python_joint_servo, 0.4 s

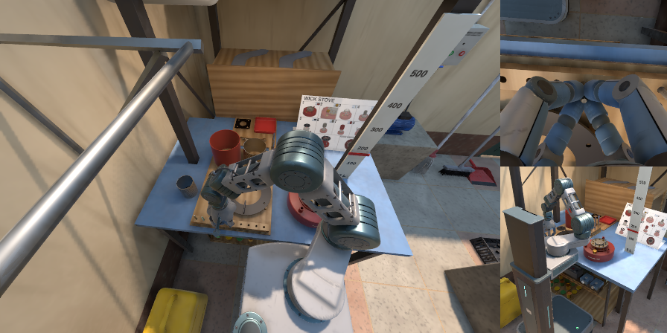R joints 27 -109 36 105 0 39 32, 267 312 69, 0 0 -100, 65 76 0, 4, tips 0 -12 159, 13 0 158, 0 12 159, -12 0 159. Torso joints 589. Base. Head 7 53. Camera 14 172 794, 60 7 -79, 12 -99 0
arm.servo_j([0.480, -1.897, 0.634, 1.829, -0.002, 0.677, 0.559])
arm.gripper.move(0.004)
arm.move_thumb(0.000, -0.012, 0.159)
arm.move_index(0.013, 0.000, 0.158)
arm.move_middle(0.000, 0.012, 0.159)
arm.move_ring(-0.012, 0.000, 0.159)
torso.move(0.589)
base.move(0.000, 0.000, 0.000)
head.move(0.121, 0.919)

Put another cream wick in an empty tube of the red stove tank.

arm.servo_j([0.484, -1.895, 0.532, 1.843, -0.002, 0.765, 0.565])
arm.gripper.move(0.000)
arm.move_thumb(0.000, -0.002, 0.154)
arm.move_index(0.000, 0.000, 0.151)
arm.move_middle(0.000, -0.002, 0.151)
arm.move_ring(0.002, 0.000, 0.151)
